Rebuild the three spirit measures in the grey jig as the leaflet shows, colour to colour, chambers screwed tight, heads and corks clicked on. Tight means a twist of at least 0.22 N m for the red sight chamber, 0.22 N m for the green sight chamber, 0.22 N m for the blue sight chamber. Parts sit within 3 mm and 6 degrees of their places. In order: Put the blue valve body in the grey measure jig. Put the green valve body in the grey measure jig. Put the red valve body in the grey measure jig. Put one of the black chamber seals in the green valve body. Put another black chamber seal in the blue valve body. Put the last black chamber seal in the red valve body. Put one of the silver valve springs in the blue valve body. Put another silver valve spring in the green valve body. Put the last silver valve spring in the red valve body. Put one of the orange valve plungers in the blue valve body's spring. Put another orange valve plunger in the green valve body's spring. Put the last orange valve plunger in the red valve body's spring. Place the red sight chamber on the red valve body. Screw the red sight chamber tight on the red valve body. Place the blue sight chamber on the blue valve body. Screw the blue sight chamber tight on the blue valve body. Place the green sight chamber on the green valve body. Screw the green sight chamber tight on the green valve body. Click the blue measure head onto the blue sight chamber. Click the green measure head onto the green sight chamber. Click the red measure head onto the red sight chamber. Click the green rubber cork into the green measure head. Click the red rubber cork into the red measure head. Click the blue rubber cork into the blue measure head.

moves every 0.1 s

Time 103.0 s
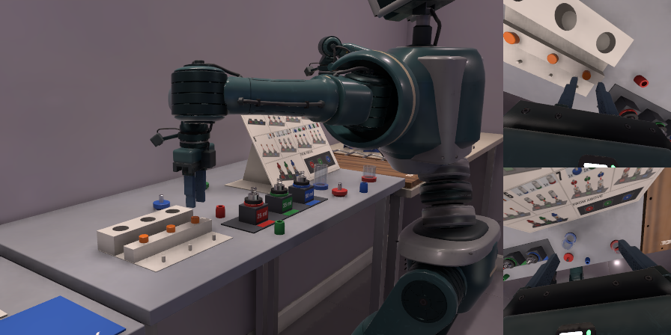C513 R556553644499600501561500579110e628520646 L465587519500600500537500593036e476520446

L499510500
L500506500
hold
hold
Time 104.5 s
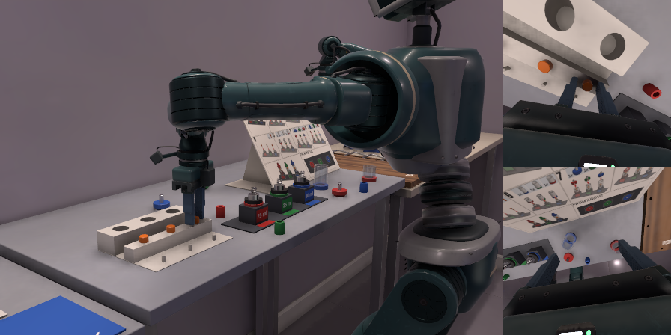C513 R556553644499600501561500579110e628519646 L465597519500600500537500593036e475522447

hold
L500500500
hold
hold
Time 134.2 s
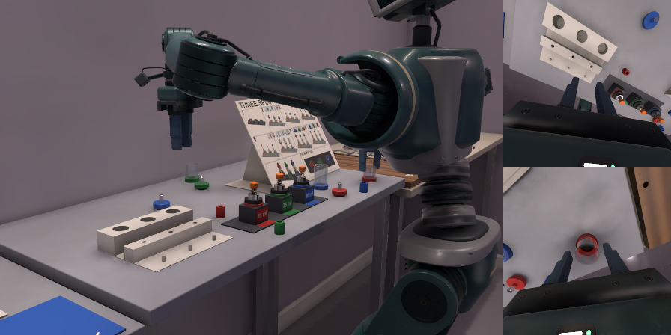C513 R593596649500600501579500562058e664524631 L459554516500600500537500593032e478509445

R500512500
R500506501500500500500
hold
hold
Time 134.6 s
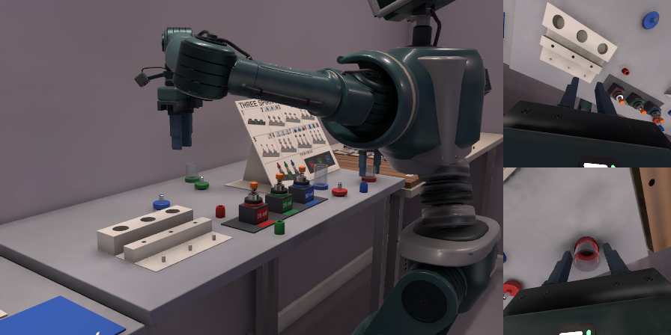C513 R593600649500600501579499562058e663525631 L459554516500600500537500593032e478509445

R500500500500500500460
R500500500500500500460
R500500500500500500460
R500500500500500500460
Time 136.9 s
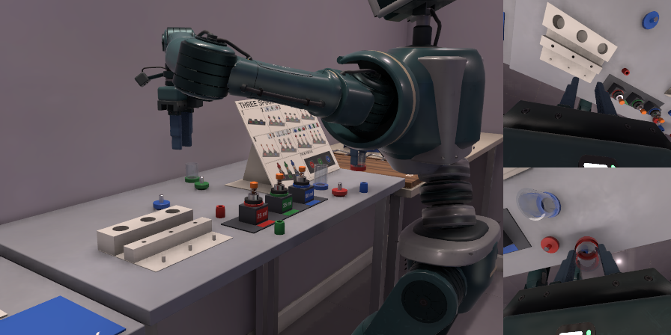C513 R576584620500600502561499579041e648526641 L459554516500600500537500593032e478509445

R471492451499487500500
R470491452499486500500
R468490453499486501500e428499508
R466491454499487500500e426496503
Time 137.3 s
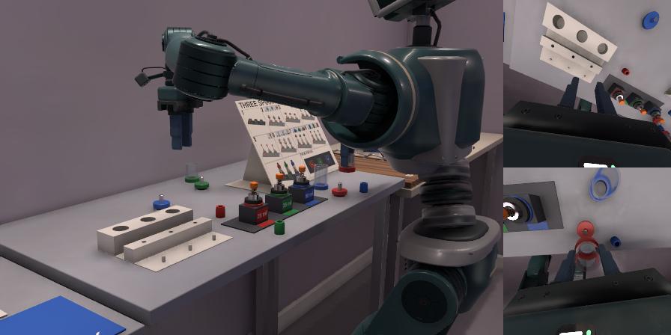C513 R563580599500600501544499590041e620527647 L459554516500600500537500593032e478509445

R464491456499487500500
R462491457500487500500
R460491459500487501500
R458491462499487501500
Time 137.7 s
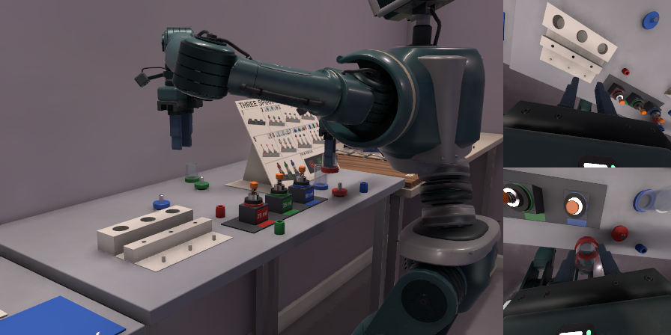C513 R547576581500600502527499596041e589526642 L459554516500600500537500593032e478509445

R456491464499486501500
R455491465500487501500
R454491466500487501500
R454491467499487500500
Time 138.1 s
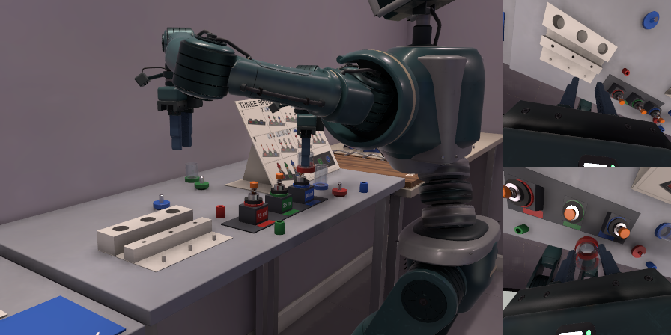C513 R529573567500600501508499600041e567524630 L459554516500600500537500593032e478509445

R454491467499486500500
R455492468500487501500
R457494470500489501500
R462496474500493501500
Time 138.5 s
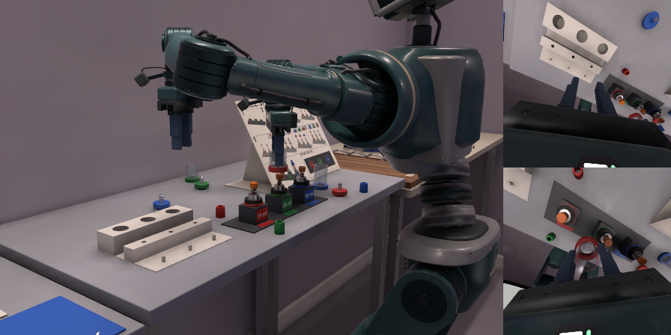C513 R510569553500600501490499599041e552522614 L459554516500600500537500593032e478509445

R467499478500496501500
R474503483
R481505488
R489506494
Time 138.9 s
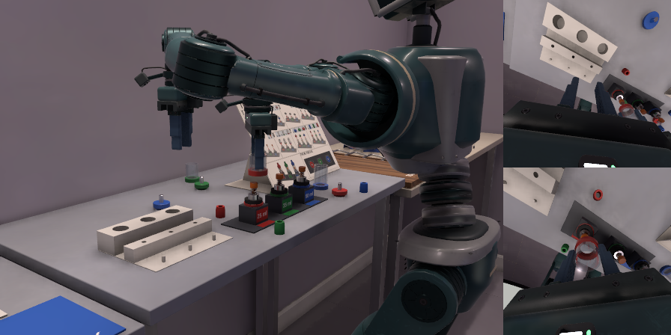C513 R499570545500600501486499599041e546521602 L459554516500600500537500593032e478509445

R494505498
R498503499
R499502500
R500501500
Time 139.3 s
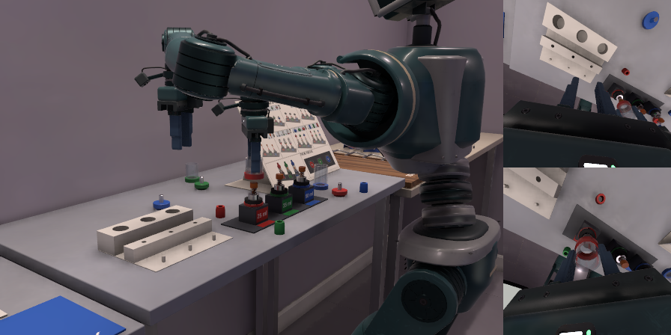C513 R497571544500600501486499599041e545522601 L459554516500600500537500593032e478509445

hold
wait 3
R500501500
R499503500
R499505500
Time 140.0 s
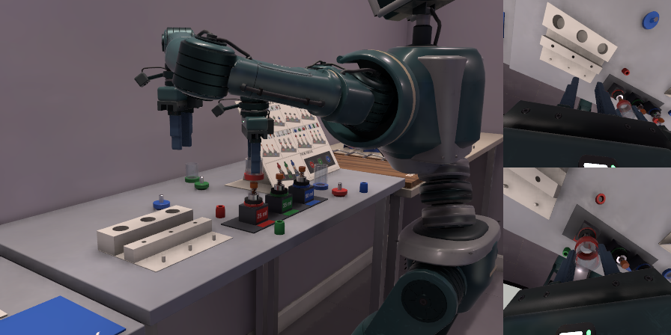C513 R497572544500600501486499599041e545522601 L459554516500600500537500593032e478509445

R499506500
R500506501
R500506501
R500506500
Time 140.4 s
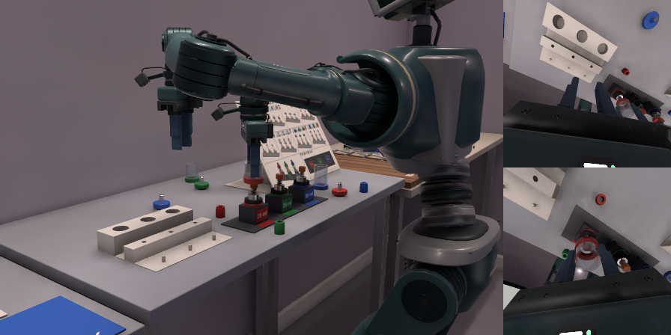C513 R497574545499600501486499599041e545524601 L459554516500600500537500593032e478509445

R500506500
R500506500
R500506500
R500506500
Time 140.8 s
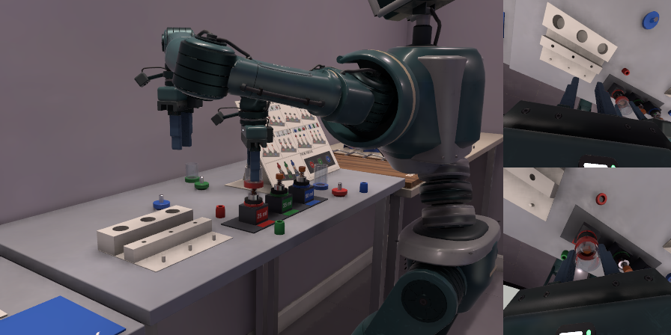C513 R497577545500600501486499599041e545525601 L459554516500600500537500593032e478509445

R500506500
R500506500
R500506500
R500506500
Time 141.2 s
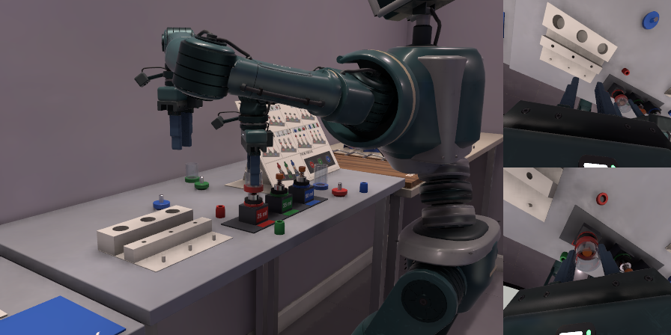C513 R497579545500600501486499599041e545526601 L459554516500600500537500593032e478509445

R500506500
R500506500
R500506500
R500505500
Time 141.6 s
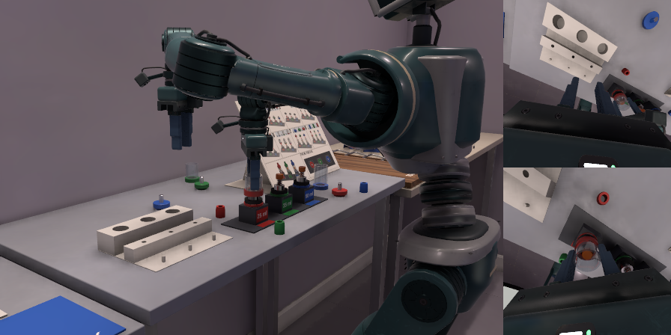C513 R497582545500600501486499599041e545527601 L459554516500600500537500593032e478509445

R500505500
hold
hold
R500502500500503500500
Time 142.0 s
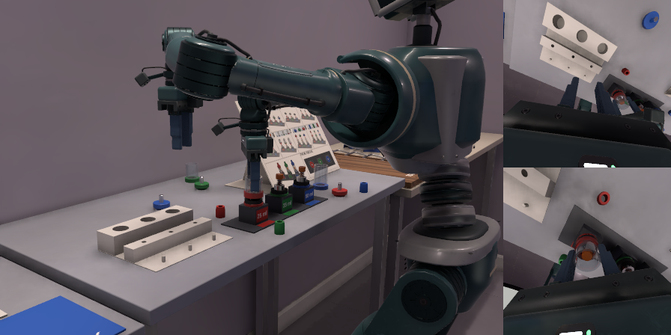C513 R497583545499600501486499599041e545528601 L459554516500600500537500593032e478509445

R500502500500522500500
R500502500500543500500
R500502500500554500500
R500502500500555500500
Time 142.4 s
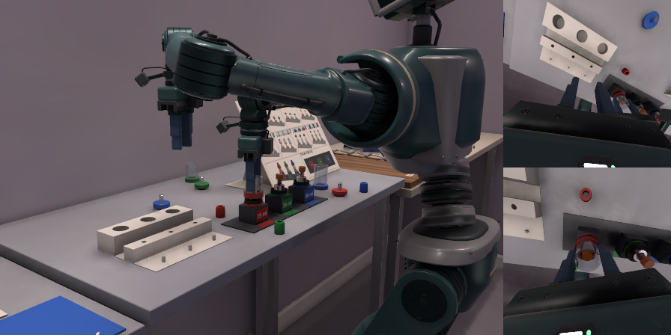C513 R497583545499600501535499594041e545528601 L459554516500600500537500593032e478509445

R500502500500556500500
R500502500500556500500
R500502500500556500500
R499502499499556500500
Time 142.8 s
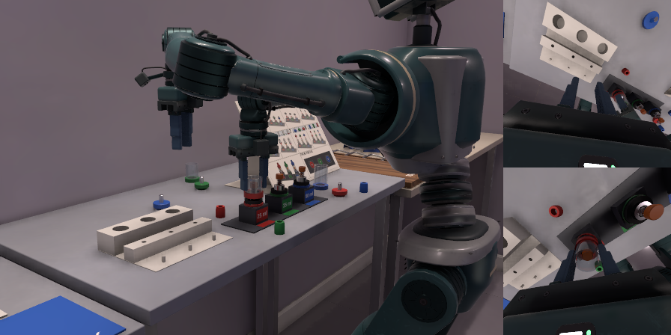C513 R497583545499600501591500540041e545529601 L459554516500600500537500593032e478509445

R499502499500556500500
R499502499500557500500
R499502499500556501500
R499502499499557501500
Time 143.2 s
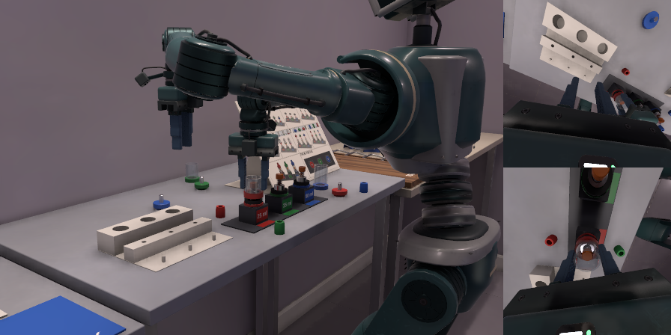C513 R497583545500600501593501463041e545529601 L459554516500600500537500593032e478509445

R499502499499556501500
R499502499500557500500
R499502499500556500500
R499502500500556501500
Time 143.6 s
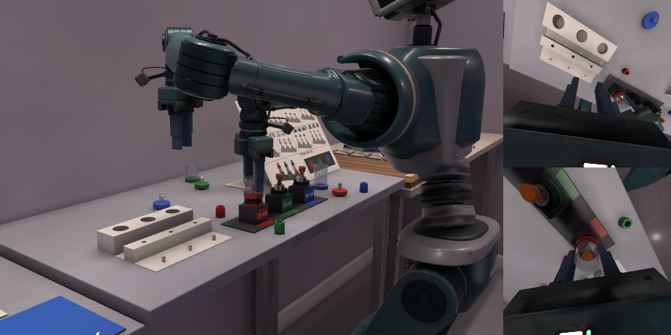C513 R497583545500600501547501412041e545530601 L459554516500600500537500593032e478509445

R499502500500556501500e501506501
R498502500500556500500
R498502500500556500500
R499502500500556501500
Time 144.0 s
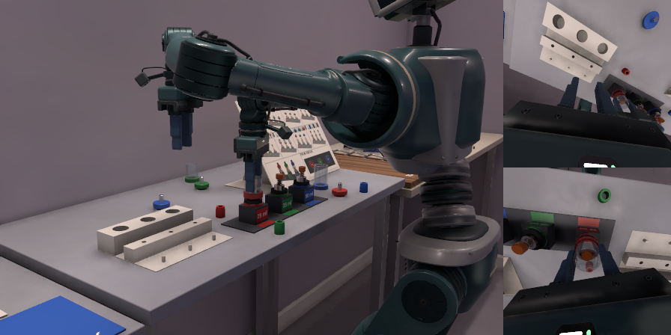C513 R497583545500600501461501408041e545532601 L459554516500600500537500593032e478509445

R499502500500557501500
R499502500500557500500
R499502500500557500500
R499502500500556500500e500508498
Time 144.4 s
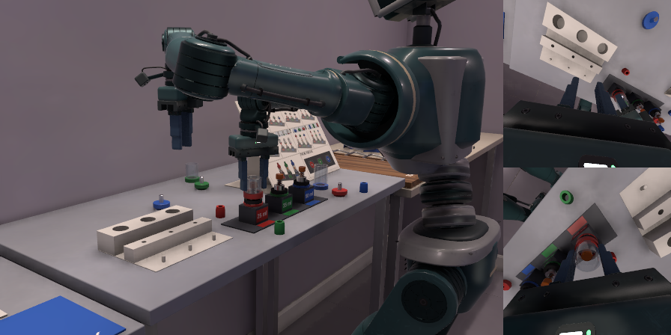C513 R497583545499600501406500465041e546533601 L459554516500600500537500593032e478509445

R499502500500556500500
R500502500500553500514
R500502500500534500510
R500501500500514500500
